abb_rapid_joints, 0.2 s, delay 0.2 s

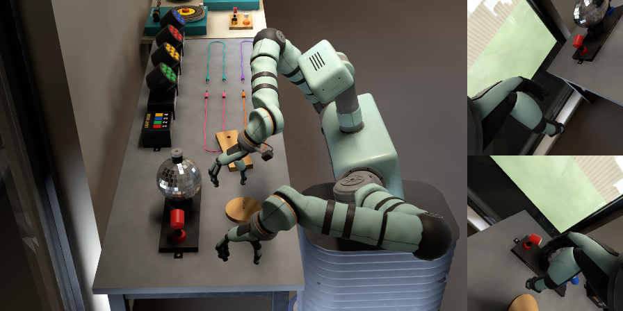R joints 154 27 -97 100 123 -85 128, 430 122 207, 0 2 -100, 100 0 0, 57, tips 13 4 104, 20 73 105, 6 74 106. L joints 90 133 -63 123 137 -67 20, 407 409 212, 0 0 -100, -97 26 0, 57, tips 13 -4 105, 20 -73 105, 5 -74 105. Torso joints 141. Base. Camera 422 1344 1149, 0 -82 -57, -100 1 -1
T_ROB_R: MoveAbsJ [153.6,26.5,-97.5,99.9,123.2,-84.6,128.4], vmax, fine, tool0;
T_ROB_R: g_MoveTo 56.6;
T_ROB_R: Set_thumb [12.8,4.3,104.5];
T_ROB_R: Set_index [19.7,73.4,105.4];
T_ROB_R: Set_middle [5.8,73.6,105.7];
T_ROB_L: MoveAbsJ [90.4,133.0,-62.6,123.4,136.6,-66.7,19.8], vmax, fine, tool0;
T_ROB_L: g_MoveTo 56.6;
T_ROB_L: Set_thumb [13.0,-4.3,104.6];
T_ROB_L: Set_index [20.3,-73.3,105.1];
T_ROB_L: Set_middle [5.4,-73.7,105.5];
Set_torso [140.8];
Set_base [0.0,0.0,0.0];

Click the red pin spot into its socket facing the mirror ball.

T_ROB_R: MoveAbsJ [153.9,26.7,-97.3,100.0,124.0,-84.9,128.3], vmax, fine, tool0;
T_ROB_R: g_MoveTo 56.8;
T_ROB_R: Set_thumb [12.8,4.4,104.5];
T_ROB_R: Set_index [19.6,73.1,105.2];
T_ROB_R: Set_middle [5.8,73.8,105.7];
T_ROB_L: g_MoveTo 56.9;
T_ROB_L: Set_thumb [13.6,-4.3,104.5];
T_ROB_L: Set_index [20.3,-73.5,105.1];
T_ROB_L: Set_middle [5.4,-73.8,105.5];
Set_base [0.0,0.1,0.0];
